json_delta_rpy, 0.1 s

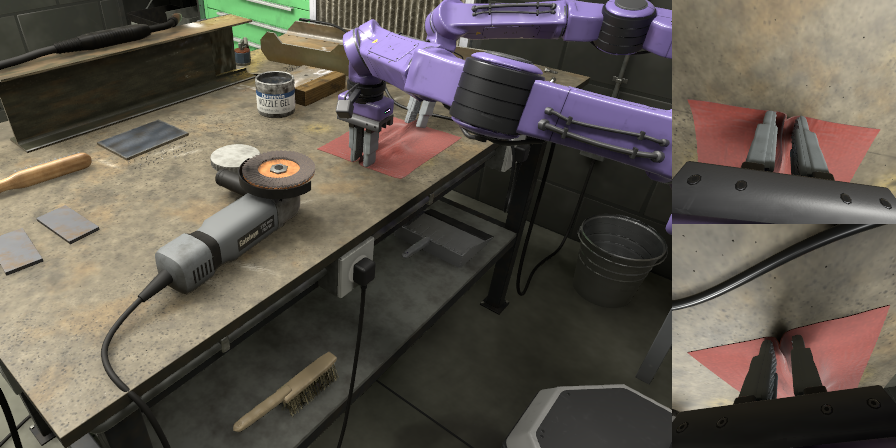R 655 17 878, 1 38 -93, -100 2 0, 20. L 637 223 874, 0 -1 -100, 100 7 0, 20. Camera 79 936 1350, 54 -61 -58, -75 -67 1

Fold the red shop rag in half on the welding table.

{"right": {"position": {"x": -0.3, "y": 0.4, "z": -0.1}, "rotation": {"roll": 0.2, "pitch": -0.2, "yaw": 0.0}, "grip": 0.11}, "left": {"position": {"x": 0.4, "y": 1.1, "z": 0.0}, "grip": 0.10}}
